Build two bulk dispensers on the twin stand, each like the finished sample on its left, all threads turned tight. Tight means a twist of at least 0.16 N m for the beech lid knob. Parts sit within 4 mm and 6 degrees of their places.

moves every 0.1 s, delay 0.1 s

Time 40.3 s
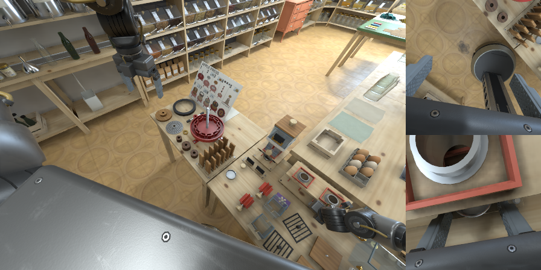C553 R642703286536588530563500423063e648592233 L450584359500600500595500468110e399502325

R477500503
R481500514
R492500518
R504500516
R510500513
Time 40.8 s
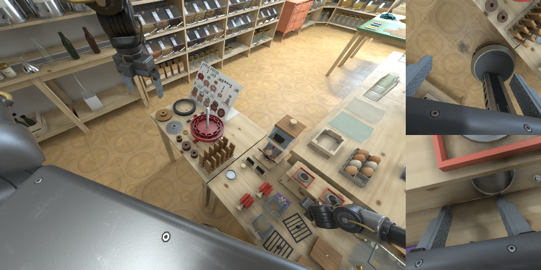C553 R634703290536588530563500423063e646595236 L450584359500600500595500468110e400502325

R512500510
R512500509
R510499508
R506499506
hold
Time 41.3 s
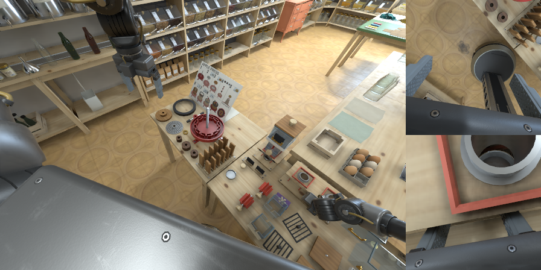C553 R639703296536588530563500423063e645595239 L450584359500600500595500468110e399502325

R500500500
hold
hold
hold
R496495496
R491490493
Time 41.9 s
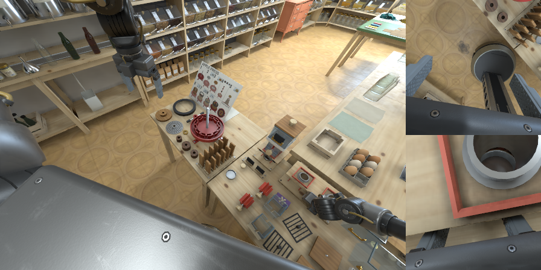C553 R639703296536588530563500423063e645595239 L450584359500600500595500468110e399502325

R486485493e504493498
R482483496e503494502
R475483508e497499512
R468483523
R464486535
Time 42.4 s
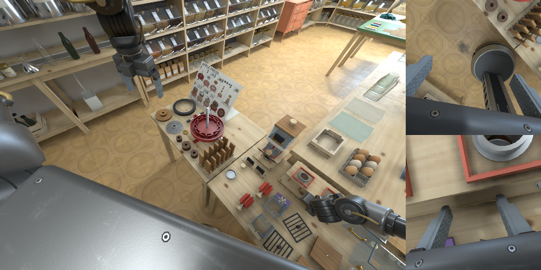C553 R631696295536588530563501423063e646592240 L450584359500600500595500468110e399502325

R462490538
R460492538
R459494536
R457495534
R455496532
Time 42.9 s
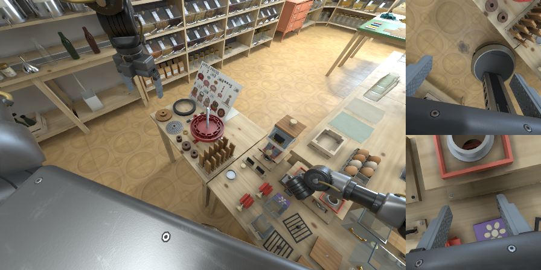C553 R610690314536588530563500423063e633600259 L450584359500600500595500468110e400502325

R454498529e458509537
R451499526
R450500523
R448501519
R448502515
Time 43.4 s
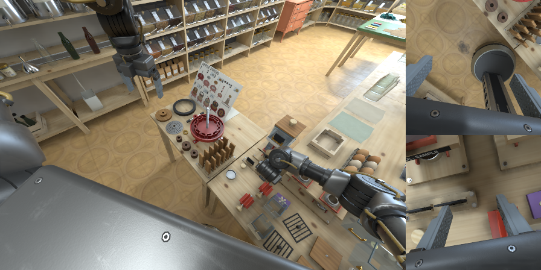C553 R584689328536588530563500423063e610605277 L450584359500600500595500468110e400502325

R447503512
R446505508
R446507505
R450510500
R458511497
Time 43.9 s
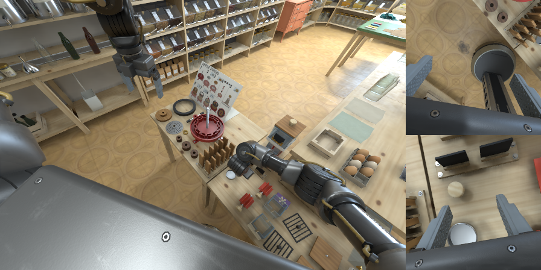C553 R556692334536588530563500423063e583610286 L450584359500600500595500468110e400502325

R472512497
R484511497
R494507499
hold
R500500500
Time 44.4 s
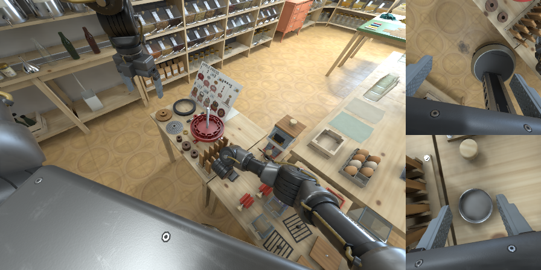C553 R542697333536588530563500423063e570612286 L450584359500600500595500468110e400502325

hold
hold
hold
R501500500500500500511
hold
R500500500
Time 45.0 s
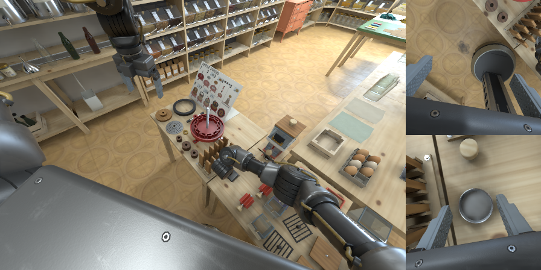C553 R542697333536588530563500423063e570612286 L450584359500600500595500468110e400502325

hold
R500503499
R500508499
R500513499
R499516500
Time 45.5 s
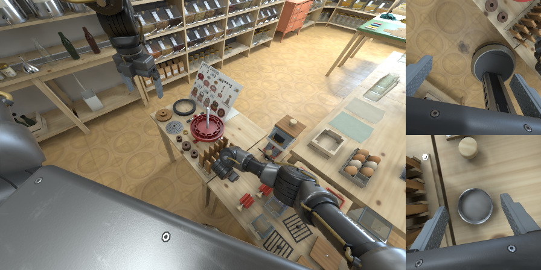C553 R542699333536588530563500423074e570612286 L450584359500600500595500468110e400502325

R500516500
R500513500
R500508500
hold
hold
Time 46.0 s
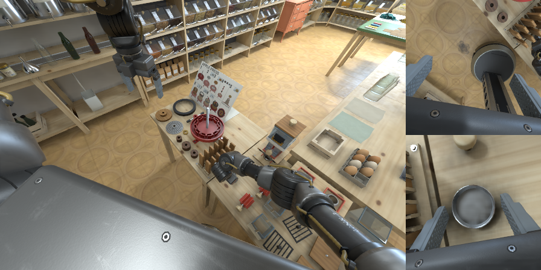C553 R542706333536588530563500423074e567614285 L450584359500600500595500468110e400502325

hold
R500500500500500500478
hold
R500500500
hold
hold
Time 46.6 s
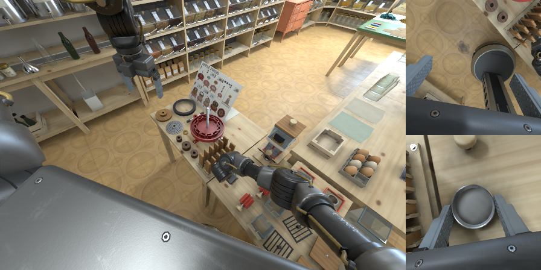C553 R542706333536588530563500423057e567614285 L450584359500600500595500468110e400502325

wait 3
R500491500
R501480499
R506467496
R510459494e516491506
R513465494500500500500e512472521
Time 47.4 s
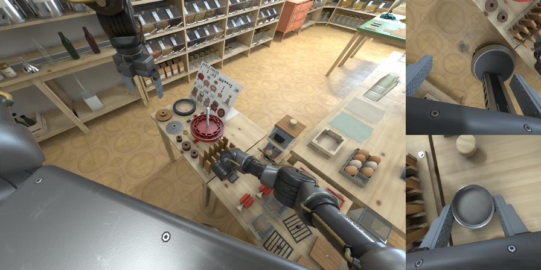C553 R543698332536588530564501423057e571613285 L450584359500600500595500468110e400502325

R516477492e509461528
R519484491e510462524
R518485491499501499500e510468517
R523485488e516471513
R536486482e528469510
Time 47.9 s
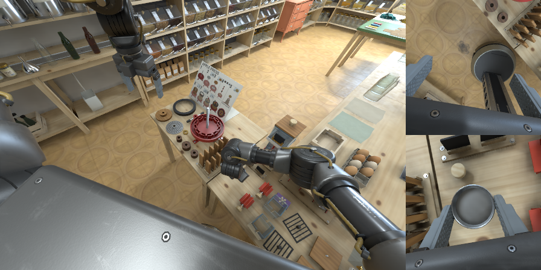C553 R551685328536588531564501423057e578596296 L450584359500600500595500468110e400502325

R547489477e536467507
R552494476e537467503
R552500478e539478495
R552505480e544490486
R552510481e548497479
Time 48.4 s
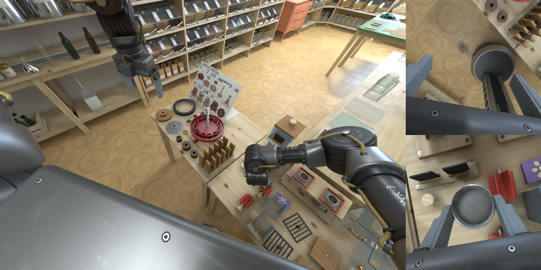C553 R574680318536588530563501423057e596581298 L450584359500600500595500468110e399502325

R552514483e553507468
R551517487e556515457
R552520490e549513456
R550522496e540510459
R547525502e529508467
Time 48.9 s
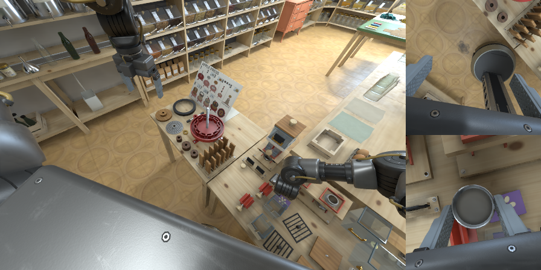C553 R601688310536588530563500422057e623585281 L450584359500600500595500468110e399502325

R541525508e516508478
R530522512e506508488
R521518512
R514513510
R508508508
